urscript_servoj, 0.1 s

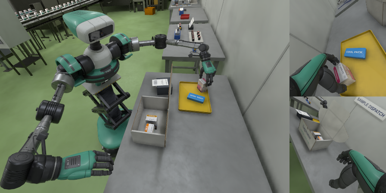R joints 89 44 -26 41 88 -99 -66, 633 -407 189, 9 19 -98, 48 85 21, 68, tips 15 5 125, 21 88 125, 4 88 125, -12 89 122, -27 89 109. L joints 101 55 -85 53 111 -63 -43, 669 414 86, 0 0 -100, -82 58 0, 75, tips 15 -2 124, 24 -92 126, 7 -92 126, -10 -41 66, -21 -39 60. Torso joints 166. Base. Camera 906 -404 684, -53 51 -68, 74 67 -8
servoj([1.5581, 0.7733, -0.4614, 0.7180, 1.5438, -1.7266, -1.1508]) # right
rq_move(75) # right
set_thumb([0.015, 0.005, 0.125]) # right
set_index([0.021, 0.088, 0.125]) # right
set_middle([0.004, 0.088, 0.125]) # right
set_ring([-0.012, 0.089, 0.122]) # right
set_little([-0.027, 0.089, 0.109]) # right
servoj([1.7658, 0.9674, -1.4878, 0.9326, 1.9451, -1.0971, -0.7463]) # left
rq_move(55) # left
set_thumb([0.015, -0.002, 0.124]) # left
set_index([0.024, -0.092, 0.126]) # left
set_middle([0.007, -0.092, 0.126]) # left
set_ring([-0.010, -0.041, 0.066]) # left
set_little([-0.021, -0.039, 0.060]) # left
set_torso([0.166])
set_base([0.000, 0.000, 0.0000])

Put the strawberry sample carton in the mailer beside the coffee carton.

servoj([1.5571, 0.7743, -0.4609, 0.7200, 1.5444, -1.7267, -1.1500]) # right
set_little([-0.027, 0.090, 0.109]) # right
servoj([1.7303, 0.9695, -1.4812, 0.9383, 1.9476, -1.0688, -0.7579]) # left
rq_move(67) # left
set_thumb([0.015, -0.004, 0.124]) # left
set_index([0.024, -0.089, 0.126]) # left
set_middle([0.007, -0.090, 0.126]) # left
